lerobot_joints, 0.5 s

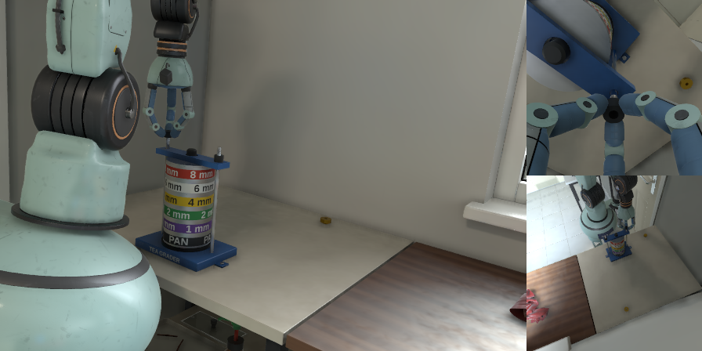R joints -18 -13 135 -4 49 -73, 254 80 996, 1 0 -100, -5 100 0, 12, tips 0 -15 146, 12 6 146, -12 7 146. Torso joints 227. Base. Camera -576 -576 1168, 87 44 -23, 47 -88 10
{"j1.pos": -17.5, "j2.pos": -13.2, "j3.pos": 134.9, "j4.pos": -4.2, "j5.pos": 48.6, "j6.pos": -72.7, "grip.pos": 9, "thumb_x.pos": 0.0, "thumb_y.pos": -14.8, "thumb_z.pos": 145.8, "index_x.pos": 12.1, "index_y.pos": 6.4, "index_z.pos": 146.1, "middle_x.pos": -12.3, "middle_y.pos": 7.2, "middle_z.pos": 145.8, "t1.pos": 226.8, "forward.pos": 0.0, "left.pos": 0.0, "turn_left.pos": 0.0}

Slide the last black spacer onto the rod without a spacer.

{"j1.pos": -17.3, "j2.pos": -10.6, "j3.pos": 137.0, "j4.pos": -4.5, "j5.pos": 43.9, "j6.pos": -72.5, "grip.pos": 0, "thumb_x.pos": 0.0, "thumb_y.pos": -4.3, "thumb_z.pos": 140.8, "index_x.pos": -2.1, "index_y.pos": -2.3, "index_z.pos": 137.2, "middle_x.pos": 1.4, "middle_y.pos": 0.8, "middle_z.pos": 137.9, "t1.pos": 226.8, "forward.pos": -0.1, "left.pos": 0.0, "turn_left.pos": 0.0}
